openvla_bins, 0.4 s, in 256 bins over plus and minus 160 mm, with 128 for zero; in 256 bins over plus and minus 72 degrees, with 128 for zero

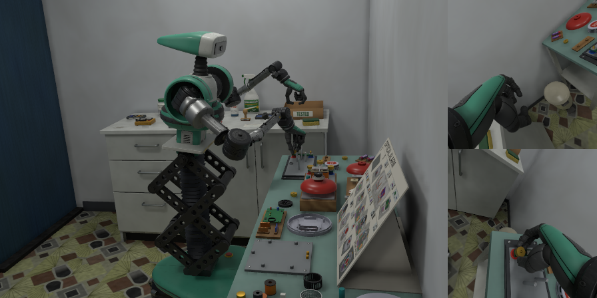R 317 5 2090, 7 96 28, 68 -25 69, 19, tips 8 31 124, 24 64 124, 6 67 126, -10 41 56, -22 41 51. L 369 -223 2337, 7 96 28, -94 -3 33, 12, tips 18 -28 106, 18 -66 108, 6 -43 74, -9 -40 66, -22 -39 59. Base. Camera 648, -7 -96 -28

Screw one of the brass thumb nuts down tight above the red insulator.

128 129 128 123 59 108 75 132 125 129 128 133 128 128 128 128 128 127 134 128 126 133 128 128 128 128 128 128 32 128 128 128 128 128 128 128 128 128 128 128 128 128 128 128 128 128 128
